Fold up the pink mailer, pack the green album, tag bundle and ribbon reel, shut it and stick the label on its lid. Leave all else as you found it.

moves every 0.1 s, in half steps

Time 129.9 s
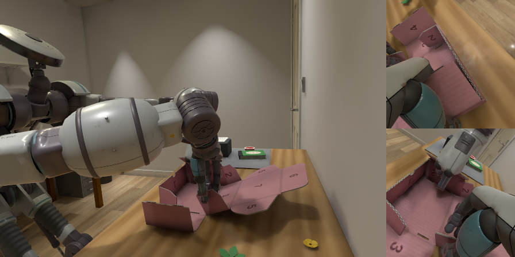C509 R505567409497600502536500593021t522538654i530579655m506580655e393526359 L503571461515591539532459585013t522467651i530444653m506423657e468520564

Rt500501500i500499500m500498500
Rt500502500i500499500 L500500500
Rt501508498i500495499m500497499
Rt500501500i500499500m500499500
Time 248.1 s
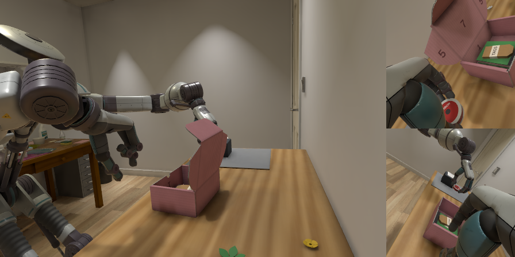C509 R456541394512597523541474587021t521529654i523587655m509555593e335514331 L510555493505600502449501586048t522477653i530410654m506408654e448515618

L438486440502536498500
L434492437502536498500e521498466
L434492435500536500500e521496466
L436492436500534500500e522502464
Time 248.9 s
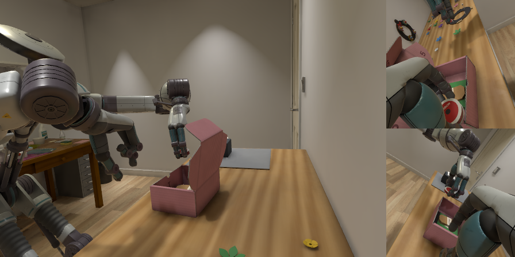C509 R456541394512597523541474587021t521529654i523587655m509555593e335514331 L486552467508600500497500600048t522477653i530410654m506408654e458516601

L468506418500534500500e532508421
L472508417500536502500e530512417
L473506423500532502500e526510418
L483506452498520500500
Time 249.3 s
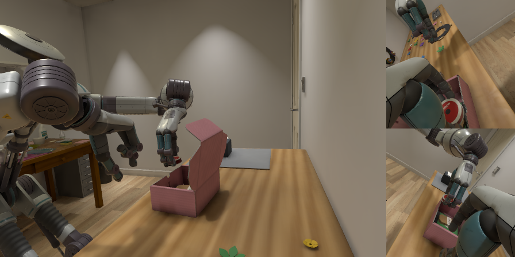C509 R456541394512597523541474587021t521529654i523587655m509555593e335514331 L479553449507600499522499598048t522477653i530410654m506408654e465518583

L494500483
hold
hold
hold
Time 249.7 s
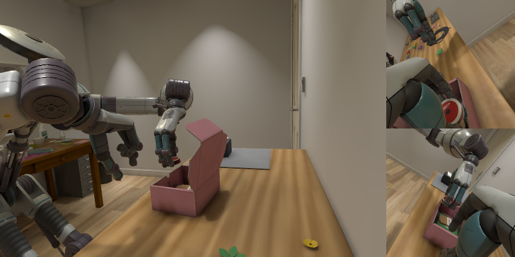C509 R456541394512597523541474587021t521529654i523587655m509555593e335515331 L478553447507600498525500597048t522477653i530410654m506408654e465518581

hold
L502502498
hold
hold
hold
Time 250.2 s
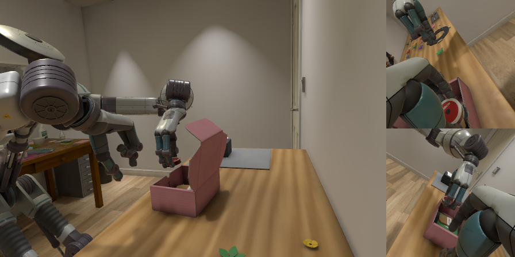C509 R456541394512597523541474587021t521529654i523587655m509555593e335515331 L479553447507600498525500597048t522477653i530410654m506408654e465519581

Lt499488499
hold
L515508493
L538524482
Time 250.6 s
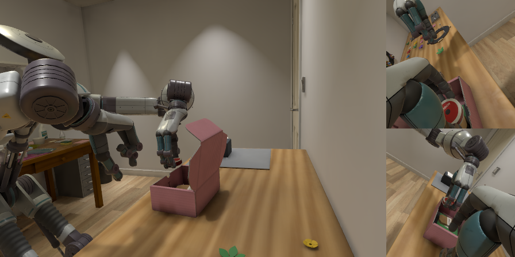C509 R456541394512597523541474587021t521529654i523587655m509555593e335515331 L480554447508600498525500597049t521478653i530410654m506408654e465519581

L550542477
L544552478
L532554485e502518478
L517550492t502488498
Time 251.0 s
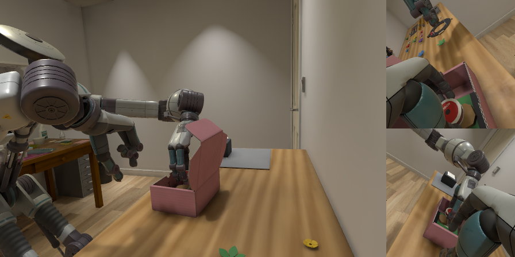C509 R456541394512597523541474587021t521529654i523587655m509555593e335514331 L490565442507600498525500597049t520478653i530410654m506408654e466524575

L506544497500502498500
L502538500
L502524500500500500500
hold
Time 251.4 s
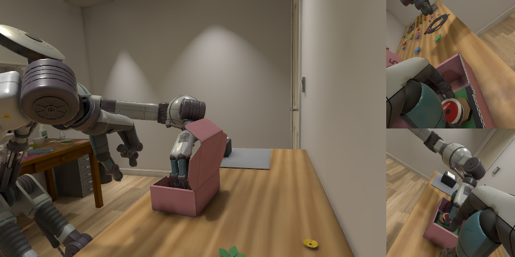C509 R456541394512597523541474587021t521529654i523587655m509555593e335514331 L490572442507600498526500597048t521477653i530410654m506408654e465528574

hold
hold
hold
hold
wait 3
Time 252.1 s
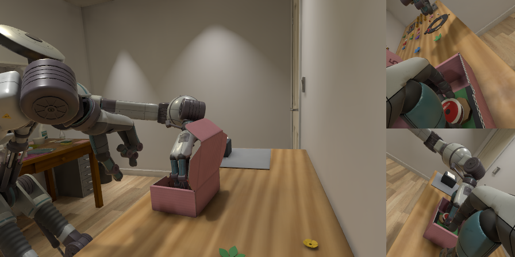C509 R456541394512597523541474587021t521529654i523587655m509555593e335514331 L490572442507600498526500597048t521477653i530410654m506408654e465528574

Lt500494499i500504499m500502499
Lt500501500i500501500m500501500
Li500499500m500499500
Li500499500
Lt501500500i500498500m500498500
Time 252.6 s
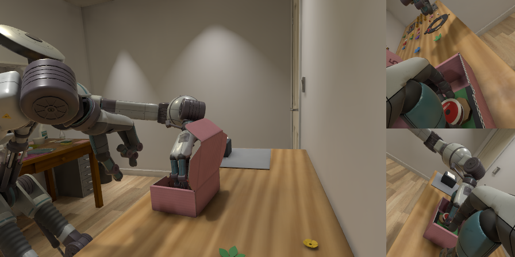C509 R456541394512597523541474587021t521529654i523587655m509555593e335514331 L490572442507600498526500597052t521479653i530408654m506407654e465528574

Lt500501500m500498500
Lt500505500i500495500m500495500
Lt500507500i500491500m500492500
Lt500506500m500494500
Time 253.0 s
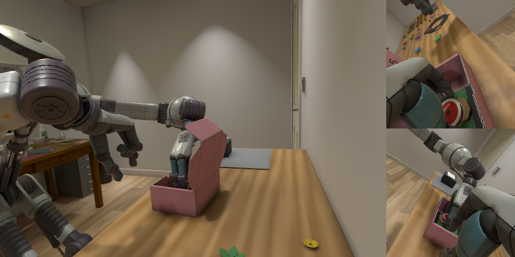C509 R456541394512597523541474587021t521529654i523587655m509555593e335514331 L490572442507600498526500597061t521483653i530403654m506401654e465528574

Li500495500
Lt500501500
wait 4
L500498500
L500496500
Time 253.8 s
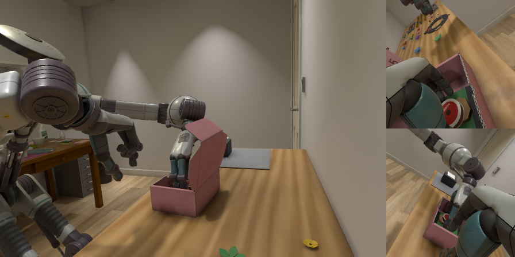C509 R456541394512597523541474587021t521529654i523587655m509555593e335514331 L490572442507600498526500597068t521486653i530398654m506398654e465528574

L500494500
L500494500
L500492500
L500484500
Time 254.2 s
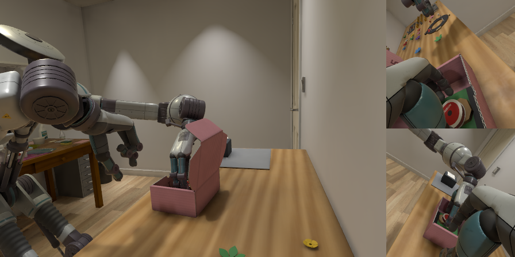C509 R456541394512597523541474587021t521529654i523587655m509555593e335514331 L490570442507600498526500597068t521486653i530398654m506398654e466527574

L500472500
L500460500
L500448500e504470498
L500454500
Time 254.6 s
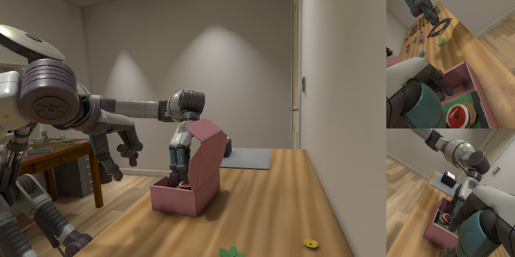C509 R456541394512597523541474587021t521529654i523587655m509555593e335514331 L490562442507600498526500597068t521486653i530398654m506398654e466523574

hold
L500498500
hold
hold
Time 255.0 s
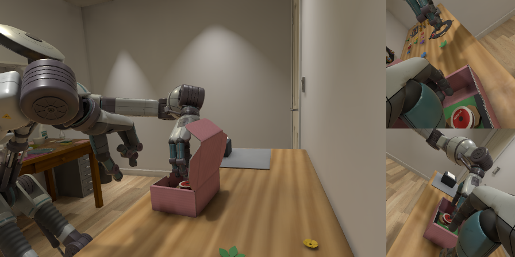C509 R456541394512597523541474587021t521529654i523587655m509555593e335514331 L490559442507600498526500597068t521486653i530398654m506398654e466521574

Rt500498500i500502500m500500501
Rt500490501i500513502m499501514
Rt500475502i501523502m498512538
Rt500464500i504532500m497546556
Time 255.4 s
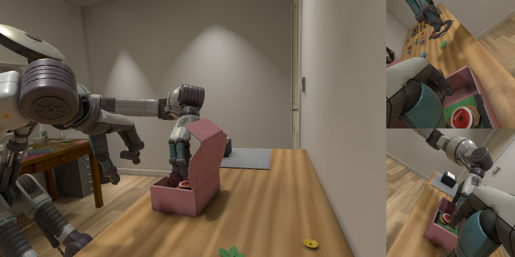C509 R456541394512597523541474587049t521512656i523605657m507559621e335514331 L490559442507600498526500597068t521486653i530398654m506398654e466521574

Rt501471498i505526498m498571545
Rt501481496i506519496m499562521
Rm500532503
Rm500511499
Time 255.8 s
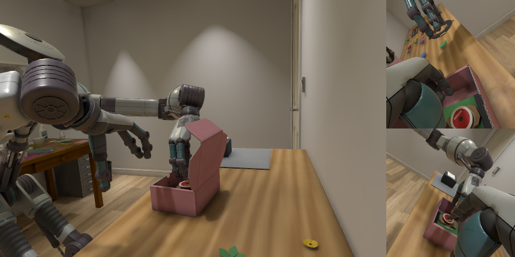C509 R456541394512597523541474587119t522488652i529625655m505628655e335514331 L490559442507600498526500597068t521486653i530398654m506398654e466521574

hold
R502500500t500507502i500501500m500499500 L500498502i500499500m500499500
R509492507506506497500t500510502i500498500m500494500 L494480516494498501500
R519484514511510491500t500513501i500495500m500491500 L491462529486496503500
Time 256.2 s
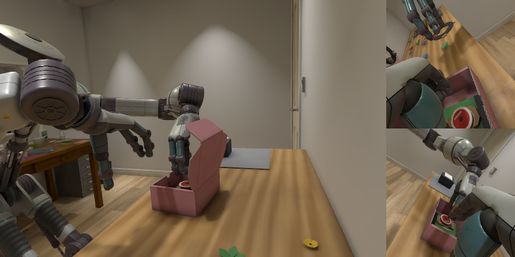C509 R458540395514596526543471585110t522494654i529623655m506625655e335514331 L489557444507600495525503597068t521486653i530398654m506398654e466521576

R523480516513512489500t499512500i500491500m500489500 L500456536480496504500
R522478518513514489500t499510500i500491500m500489500 L514460538477494506500
R525480516515514489500t500509500i501491499m500489500 L523464536475494508500
R525482514515512489500t500505500i501491499m500489500 L527464535475494508500e481516550
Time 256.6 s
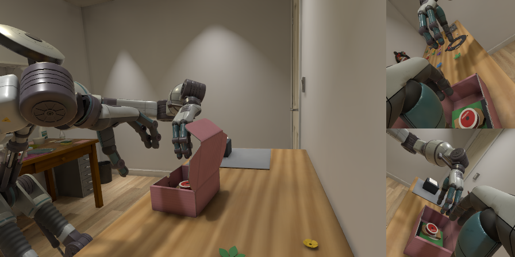C509 R463536399523592532548460578086t521506654i530613655m506613655e334516331 L491549450504598480521518596069t521486653i530398654m506397654e462525588

R523482514515512489500t500504500i500491500m500489500 L525466535475494508500e479514552
R523482516513514489500t500503500i500496500m500495500 L525464535475494506500
R522482518513514489500i500496500m500497500 L523464536475494506500
R522482518515512487500t500503500 L523464534475494508500
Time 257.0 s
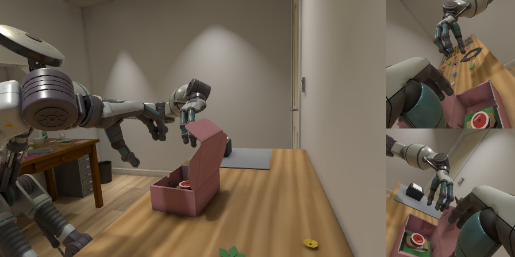C509 R469531403534585540552448568073t521511654i530604655m506604655e333518331 L497539458500592461515539591069t521486653i530398654m506397654e458528598

R525482516515512487500t500499500i500499500 L523466534475494508500
R527482515515514489500t500506500i500495500m500496500 L525466535475494506500
R530480517513514489500t500500499i500499500m500499500 L523466534475494506500
R536480518513512489500t500502500i500498500m500499500e512500501 L525466533475494508500
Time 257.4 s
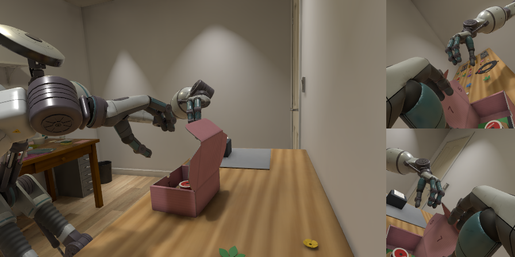C509 R475527407545578544554437556068t522513653i530601655m506602655e333520331 L502531465499583445509555583069t521486653i530398654m506397654e453534606

R547482517511510493500i500502500m500501500e530502505 L530466523475496508500e487522515
R555484511507506495500e543506508 L537466512477496506500
R556492505 L544472484483496504500
R554500499 L544484460
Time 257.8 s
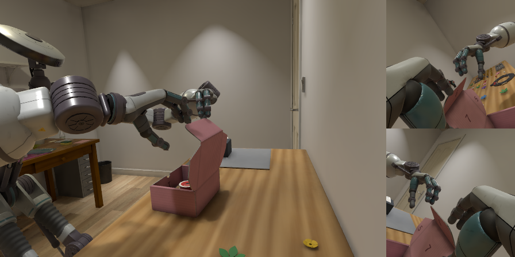C509 R487524409548574546553433552068t522514654i530602655m506602655e342521333 L510524464497574433504567574069t521486653i530398654m506397654e452538606

R547508493 L541500452
R537516488 L540512462
R529520489 L539522474
R525520490 L534522485
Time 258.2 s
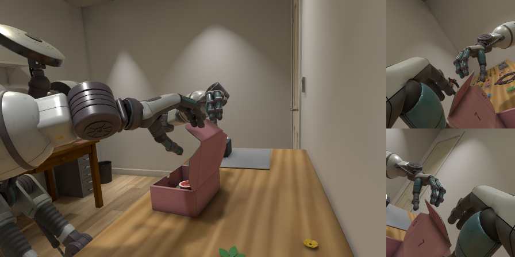C509 R495527407548574546553433552068t522514654i530602655m506602655e350524335 L518527457497575433504567574069t521486653i530398654m506397654e456540594

R517512494 L519516492e503504488
Le502496498
hold
hold
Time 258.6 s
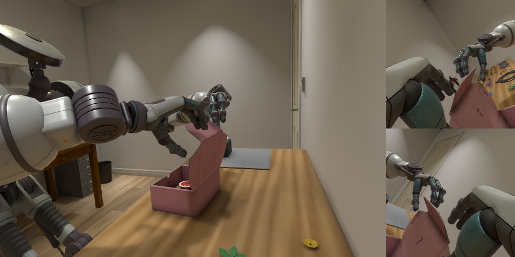C509 R496528406549574546553433552068t521514654i530602655m506602655e351525336 L520528456497574433504567574069t521486653i530398654m506397654e457540592

hold
hold
R509520495500488500500e517514508 L508520499500512500500
R511536493500474500500 L512534497500524500500
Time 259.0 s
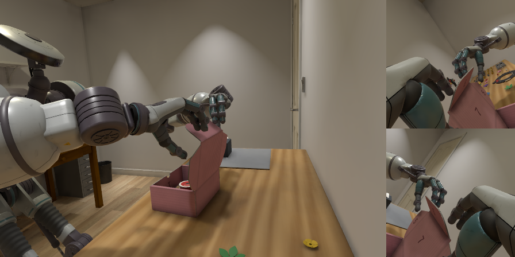C509 R497530406546574549550433555068t522514654i530602655m506602655e353526337 L520530456494575434509567574069t521486653i530398654m506397654e458540591

R511534493500470502500 L512532497502528500500
R506516497498474504500 L508516499504526500500
R500504500491478505500 L500506502508522499500
R496504502487482507500 L496506502513518495500i500502500
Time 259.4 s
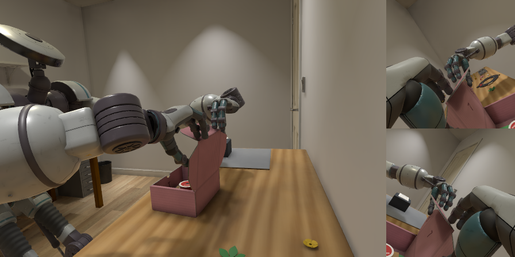C509 R497534405534577554540436566069t522514654i530603655m506602655e361530341 L521534456483577438522564573069t522486653i530395654m506397654e461541580

R498506502485484511500i500499500 L498508502519516494500i500503500
R500508500481488512500 L500510500523512492500t499501500
R500502502477496514500t499499499i500498500 L500504500527504491500i500505500e515448493
R498496502472502515500i500497500 L500500502533498489500
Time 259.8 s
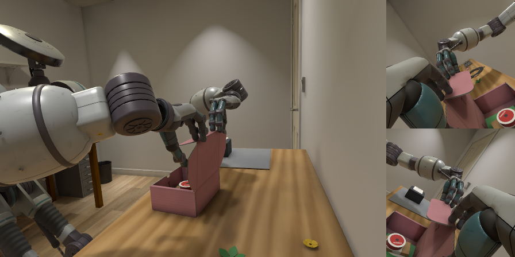C509 R496534405524587544541450576070t522514653i530605654m506602655e367524342 L521534457484587453530550581071t522487653i529393654m506397654e464533576

R500492502468500517500e526436505 L500494500535500487500i501507501
R504490502466496519500t499500500i500495500e537432512 L502494496535504487500t500499500i501504501
R508494501470492515500i500494501 L507498495531508489500t500494500i500506501m500502500
R510498499477490512500 L507502495525510490500t500489500i500508500m500504500
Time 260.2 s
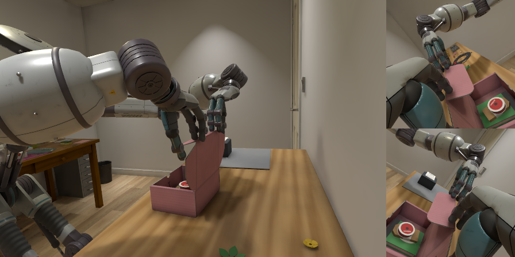C509 R496531405514596525542471586070t521513653i529606655m506602655e373512344 L521531458489596472536530588069t522484653i529391655m506398654e467521572

R510502499481490510500i500493500 L507504493523510490500t501484498i500514499m500505499
R510502501481490510500i501492500 L507504493521510490500t500489498
R510504501483486508500 L507504493517514492500t499509500i500505500m500497500
R512504499487482505500i500493500 L509506495513518493500t499515501m501495501
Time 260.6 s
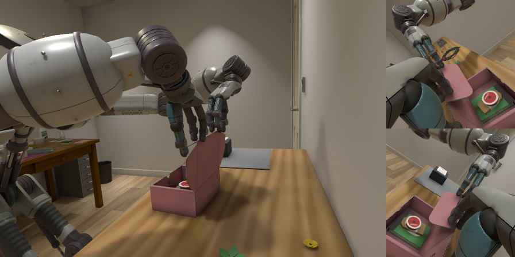C509 R497530404507598516537482591069t521513653i530603655m506602655e381507348 L521530457493598483544519588054t522474652i530397654m505402653e469514564

R512504499490482503500m500501500 L511508495511518495500m501494501
R512506499492480503500 L509508491508518497500t500505500i500504500m501495501
R512510497500476500500i499495499e538498526 L509510489502524500500m501495501
R515514495508474499500e532508525 L511514491495528506500i499505500
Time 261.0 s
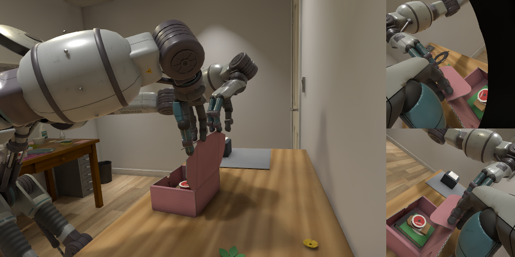C509 R499530404504599516519484597068t521513653i530601655m505602654e388506353 L523530456491599486559517579069t521486653i530395654m506398654e470511554

R513520493520480498500i499496499e524526518 L511520493487522513500i499505500m501495501
R509524493530490497500m501501500e507544507 L506526497478512520500i499506500
R505526494535498495500i499497500e488552495 L504528498476502524500
R502526496535504495500 L500528500476496524500
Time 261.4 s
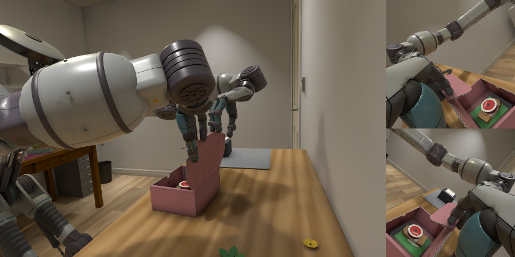C509 R500533404506592538512461592068t521513653i530601654m506602654e390513355 L524533455475592470560539570068t521486653i530398655m505398654e469516548

R500526500533506495500m501502500 L498528500476494522500
R500524500531508495500i499498500 L498526498478494518500e494546520
R502518500518506498500 L498520498487496511500
R502512500i499499500 Lm502496501
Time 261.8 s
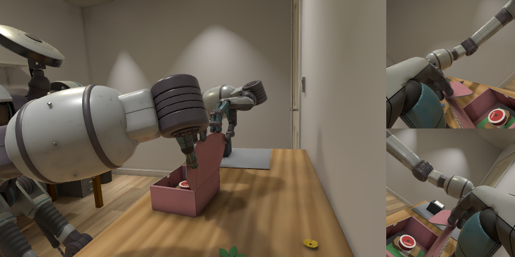C509 R499535405510584554514445583069t521513653i530601654m506604654e386524353 L523535455466584457552555565069t521486653i530398654m505396654e468525551

Ri498499500
Ri498500501
R502508502498504500500t500502500i499499500m500499500 L500508496502498498500t500498500i499502500m501500501
R496504502496516502500t500506500i500499500m500495500 L496504504506488497500t500495500i499501500m500504500
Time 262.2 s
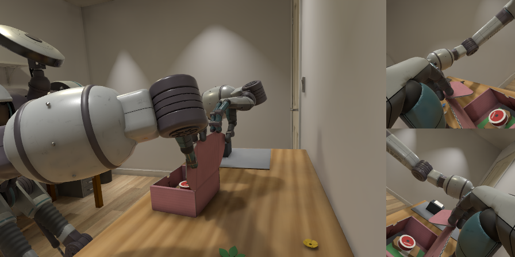C509 R499535405511584553515446583068t521514653i529602654m506603654e386524353 L523535455467584456551555566068t521486653i530398654m506397655e468525552

R488498503492528503500i501500500 L491502511509476495500t500495500i499500500m500505500
R484498502494530501500m500495500 L487502513507472495500t500496500m500505500
R486500501498526498500t501500500i500499500m500501500e441498466 L489504511500474498500m500505500
R490504497502524498500t501505500i499495500m500499500e445498471 L495506508498476502500t501496500i500504500m500502499
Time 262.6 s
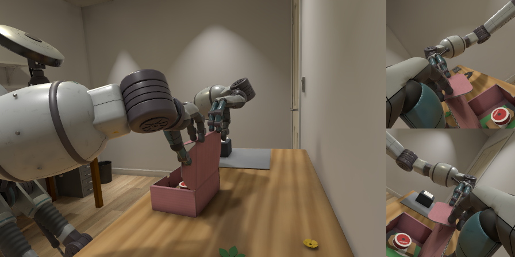C509 R496534405520586547532448580063t520518653i531604654m506600654e374523346 L521534458477585454539552576063t520481653i530395654m505400655e466530567

R492504497504524498500 L497506508496478502500t501495500i500505500
R492504499504526498500 L493506507498476502500
R490502503502526498500 L491504507498472500500i499506500e481514569
R489502505502528498500t502504500i499493500m500499500 L489504505498472500500
